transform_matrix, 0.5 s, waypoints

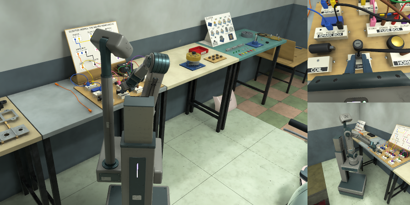R 439 123 905, 50 42 -76, 66 -75 2, 17. Base. Camera -1247 -33 1808, 86 -2 -50, 0 -100 4
matrix: 0.558 0.660 0.503 0.439 0.510 -0.751 0.419 0.123 0.655 0.023 -0.756 0.905; gripper: 0.017
base: 0.000 0.000 0.000

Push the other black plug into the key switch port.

matrix: 0.558 0.660 0.503 0.439 0.509 -0.751 0.420 0.123 0.655 0.022 -0.755 0.905; gripper: 0.032
